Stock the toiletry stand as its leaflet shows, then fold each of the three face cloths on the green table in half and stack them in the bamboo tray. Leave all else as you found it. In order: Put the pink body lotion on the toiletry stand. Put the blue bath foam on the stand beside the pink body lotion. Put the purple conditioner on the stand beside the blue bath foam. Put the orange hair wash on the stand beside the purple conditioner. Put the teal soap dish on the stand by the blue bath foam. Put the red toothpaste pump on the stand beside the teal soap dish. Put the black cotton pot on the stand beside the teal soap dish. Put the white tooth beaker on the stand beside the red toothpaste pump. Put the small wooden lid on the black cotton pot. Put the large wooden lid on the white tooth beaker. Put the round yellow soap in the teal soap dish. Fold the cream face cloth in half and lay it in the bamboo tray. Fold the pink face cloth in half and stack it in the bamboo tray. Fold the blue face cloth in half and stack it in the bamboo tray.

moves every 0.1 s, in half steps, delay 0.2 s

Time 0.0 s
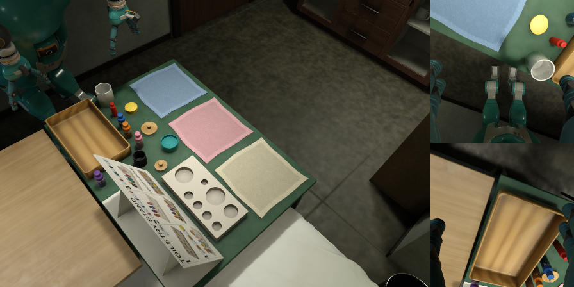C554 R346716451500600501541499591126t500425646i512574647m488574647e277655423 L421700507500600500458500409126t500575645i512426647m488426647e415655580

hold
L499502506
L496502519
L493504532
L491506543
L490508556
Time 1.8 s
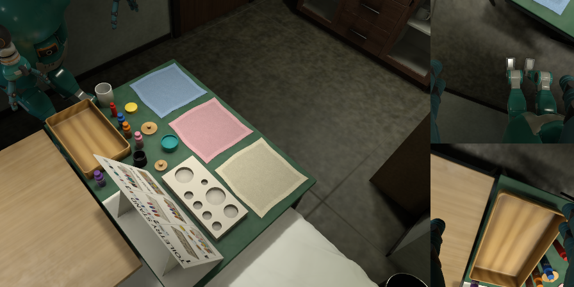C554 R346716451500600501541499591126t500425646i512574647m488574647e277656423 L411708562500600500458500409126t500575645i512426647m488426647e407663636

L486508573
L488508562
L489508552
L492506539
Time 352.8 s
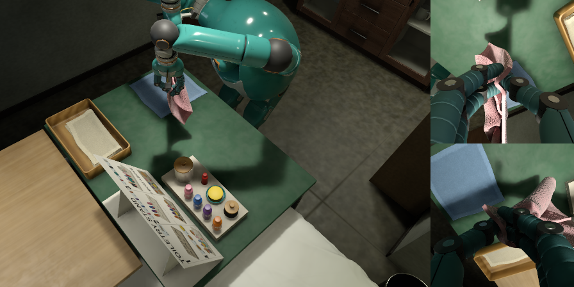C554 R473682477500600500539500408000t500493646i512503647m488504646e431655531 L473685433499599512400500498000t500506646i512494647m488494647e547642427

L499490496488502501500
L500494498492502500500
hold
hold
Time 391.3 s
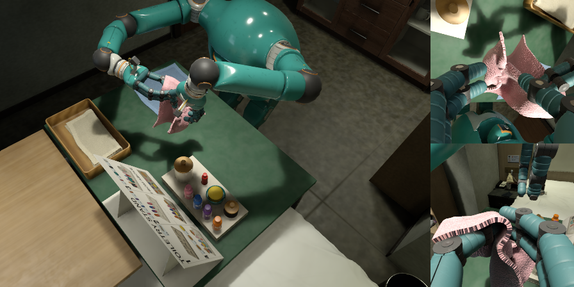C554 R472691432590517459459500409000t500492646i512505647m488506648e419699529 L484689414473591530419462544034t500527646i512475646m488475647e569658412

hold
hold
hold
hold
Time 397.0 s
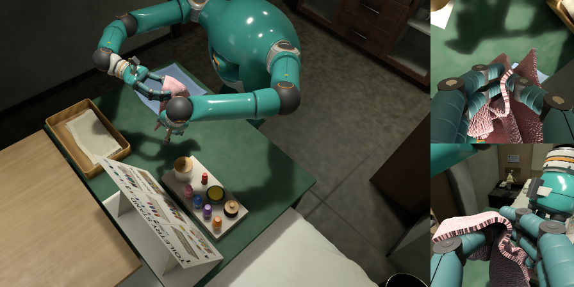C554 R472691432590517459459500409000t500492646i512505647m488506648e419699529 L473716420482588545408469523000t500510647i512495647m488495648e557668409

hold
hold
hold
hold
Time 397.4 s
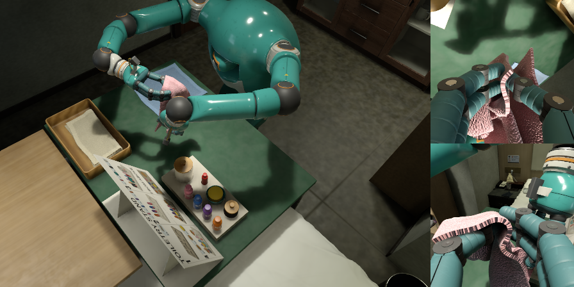C554 R472691432590517459459500409000t500492646i512505647m488506648e419699529 L473716420482588545408469523000t500510646i512495647m488495648e557668409

hold
hold
hold
hold
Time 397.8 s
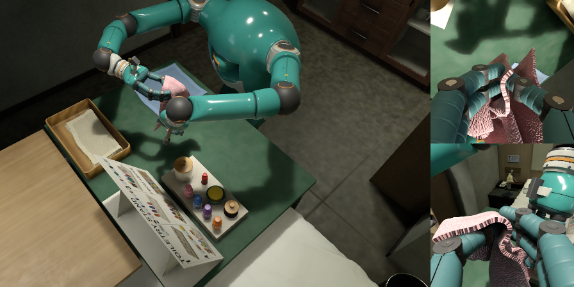C554 R472691432590517459459500409000t500492646i512505647m488506648e419699529 L473716420482588545408469523000t500510646i512495647m488495648e557668409

hold
hold
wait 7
R498498502 L502498500502496500500
R495498505500502500500 L504496499502492500500
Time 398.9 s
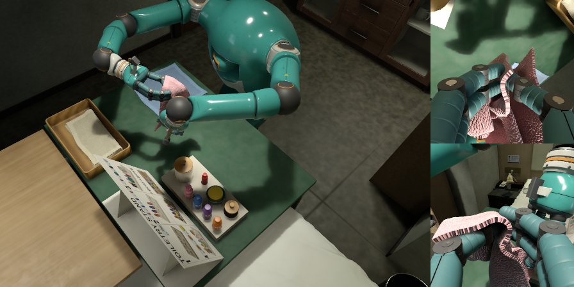C554 R472691432590517459459500409000t500492646i512505647m488506648e419699529 L473716420482588545408469524000t500510646i512495647m488495648e557668409

R492498510500504500500 L508490500504486499500
R489496515500506500500 L513486501505482497500
R488494517500508500500 L515484501505476497500
R484494520500508500500 L516482500505474495500
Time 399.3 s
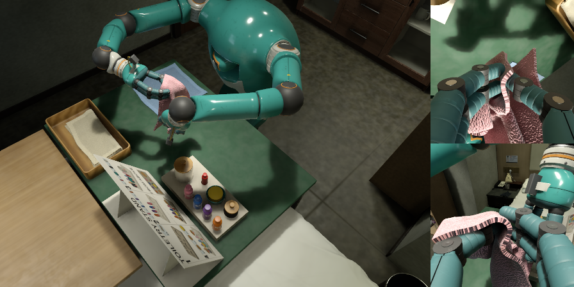C554 R470690434589518457456500410000t500492646i512505647m488506648e417699532 L475715420479587546406470514000t500510646i512495647m488495648e560667409

R482494520500508500500 L519480502507472494500i500517491
R482494520500508500500 L517480502509472496500
R484494520500508500500 L515484503507474496500
R486494520500506500500 L513486503507476494500
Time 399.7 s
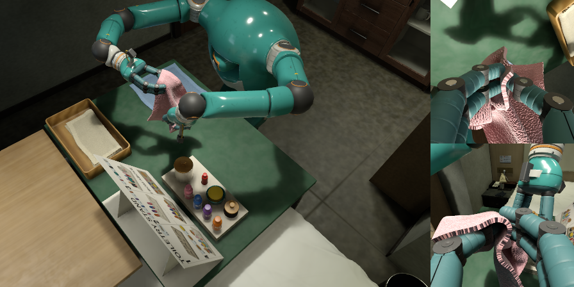C554 R466689438586518451451500413000t500492646i512505647m488506648e414698539 L478710420473585545404473493000t500510646i512495647m488495648e567665409

R486496518500506500500 L511486504507478494500
R486496518500506500500e490492529 L509486502507480496500e518486506
R486496518500504500500e492492527 L509488502507482496500e518488506
R486496518500504500500e493496524 L509486502507482496500e517496502
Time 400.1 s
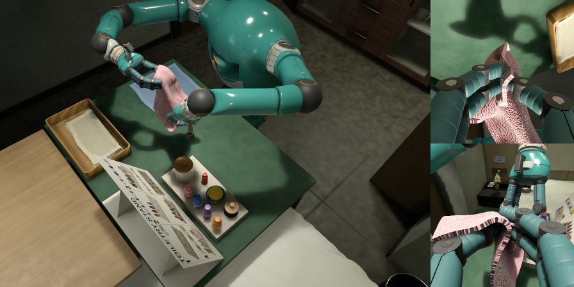C554 R463688442583518447446500416000t500492646i512505647m488506648e412697545 L480708420469584544406477476000t500510646i512495647m488495648e572663409

R487498515500506500500e494498526 L509488504507482496500
R487496515500506500500e494496528 L509490504507482494500
R486496518500504500500 L507490505507482494500
R486496518500504500500 L507488503507482496500
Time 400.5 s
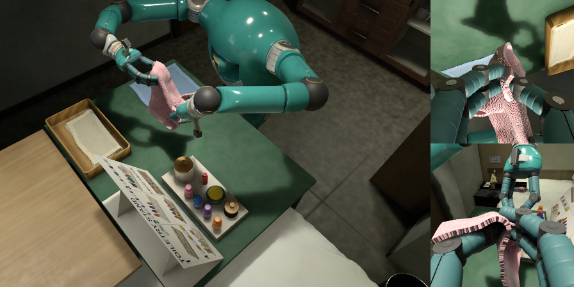C554 R460687445581518444443500418000t500492646i512505647m488506648e411696551 L482705421465583544409482462000t500510646i512495647m488495648e576663410

R487498515500504500500 L507490503507484496500
R487496515500504500500 L507490503507486496500
R487496515500504498500 L507492503505486497500
R489496515500504500500 L507492503505486497500
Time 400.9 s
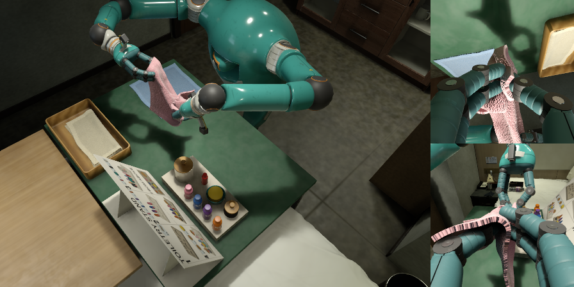C554 R457686449579518441440500420000t500492646i512505647m488506648e410696556 L483703422463582544414487451000t500510646i512496647m488495648e579662410

R489496513500504500500 L504494501505488497500
R491498512500504500500 L502494502505490497500
R491500512 L502494502505492497500
R490498510500502500500 L504494501506494499500
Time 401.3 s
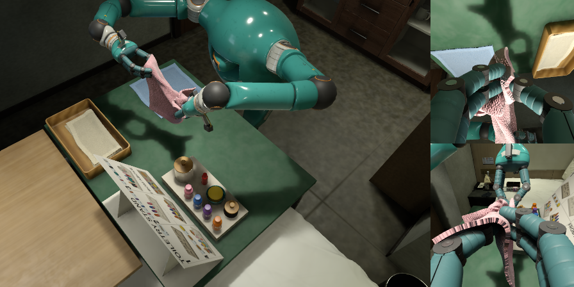C554 R455686452577517439438500422000t500492646i512505647m488506648e409696560 L485701422461581543419491442000t500510646i512496647m488495648e581662411

R490498510500504500500 L504496499506494499500
R492498510 L504498499505492497500
R492498512500502500500 L502496502505492497500
R492498512500502500500 L502496502504494499500
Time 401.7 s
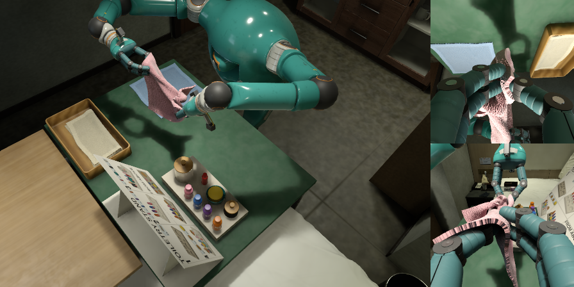C554 R453685454576517437436500423000t500492646i512505647m488506648e409695563 L485700422460580545422495438000t500510646i512496646m488495648e582662411

R492498510500504500500 L502498500504494499500
R492498508 L504498499503496497500
R494498508500502500500 L502498500503496497500
R495498507 L502498500504496499500
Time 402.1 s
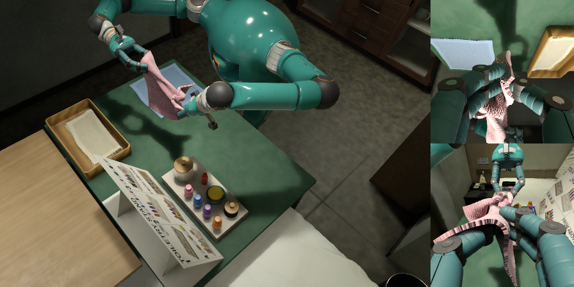C554 R451685456575517436435500424000t500492646i512505647m488506648e409695566 L486700422459579545424498435000t500510646i512496646m488495648e583662411

R497498505
hold
R498500500
hold
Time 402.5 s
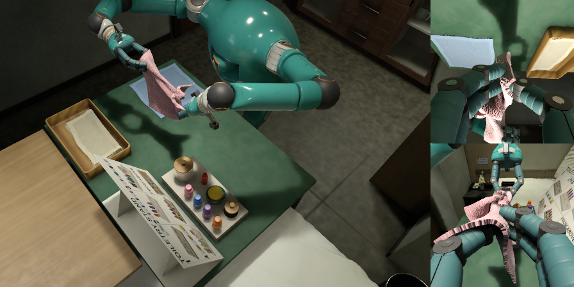C554 R451685457574517435434500425000t500492646i512505647m488506648e409695567 L486699422459579546425500433000t500510646i512496646m488495648e583662411

hold
hold
hold
hold
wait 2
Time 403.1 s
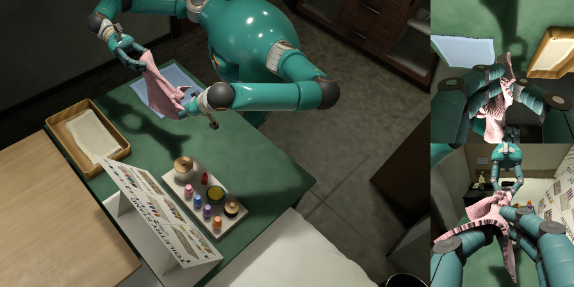C554 R450685457574517435434500425000t500492646i512505647m488506648e409695567 L486699422459579546425500433000t500510646i512496646m488495648e583662411

hold
hold
hold
hold
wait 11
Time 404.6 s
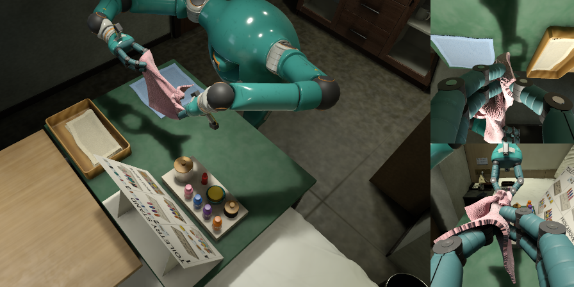C554 R450685457574517435434500425000t500492646i512505647m488506648e409695567 L486699422459579546425500433000t500510646i512496646m488495648e583662411

hold
hold
hold
hold
hold
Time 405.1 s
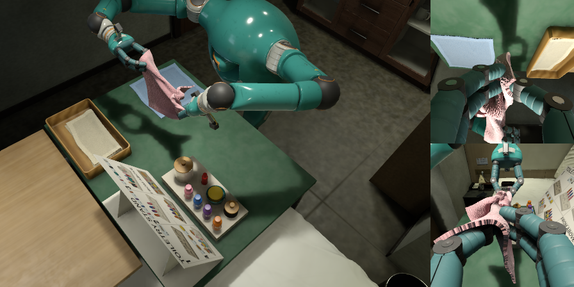C554 R450685457574517435434500425000t500492646i512505647m488506648e409695567 L486699422459579546425500433000t500510646i512496646m488495648e583662411

hold
hold
hold
hold
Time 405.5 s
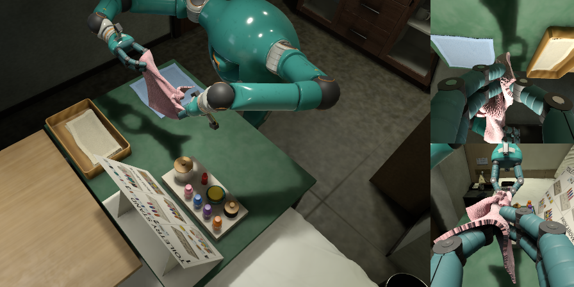C554 R450685457574517435434500425000t500492646i512505647m488506648e409695567 L486699422459579546425500433000t500510646i512496646m488495648e583662411

hold
hold
hold
hold
